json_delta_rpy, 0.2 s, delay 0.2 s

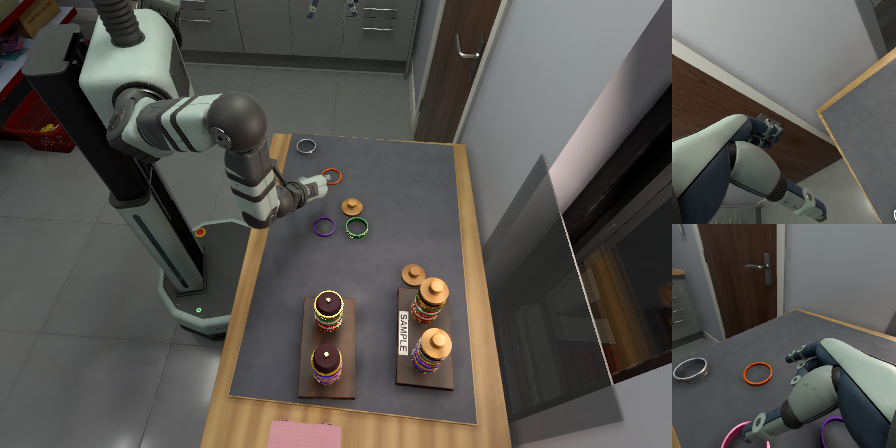R 407 -193 104, -4 73 -68, 100 6 1, 58, tips 13 -9 104, 12 87 104, 5 36 62, -8 34 55. L 498 8 432, 0 0 -100, -100 0 0, 81, tips 13 10 103, 18 -89 104, 3 -89 105, -11 -90 102. Base. Camera 351 -865 893, 10 55 -83, 99 -17 1

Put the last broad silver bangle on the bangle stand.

{"right": {"position": {"x": 3.9, "y": 46.7, "z": -13.8}, "rotation": {"roll": 0.0, "pitch": 0.0, "yaw": 7.8}}}
